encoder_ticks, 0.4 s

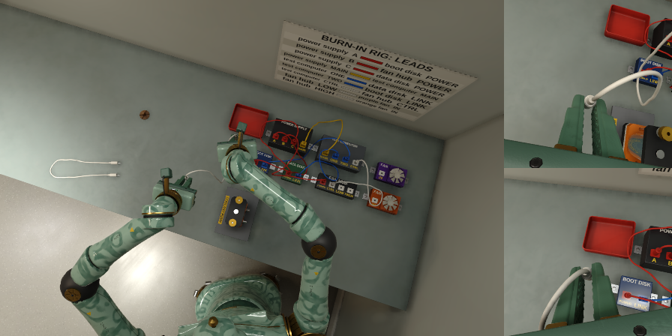R joints 139 16 -108 62 -111 87 -156, 724 -131 276, 61 -4 -79, -6 -100 0, 10. L joints 134 23 -88 86 121 -93 69, 617 42 275, 51 -24 -82, -42 -91 1, 10. Torso joints 192. Base. Camera 438 -125 1272, 18 -4 -98, -17 -99 1
3632,2232,824,2757,780,3041,268,10,3577,2306,1044,3024,3429,990,2838,10,192,0,0,2048

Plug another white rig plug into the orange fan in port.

3631,2233,825,2757,780,3040,267,0,3577,2305,1043,3023,3429,990,2839,0,192,2,-2,1942
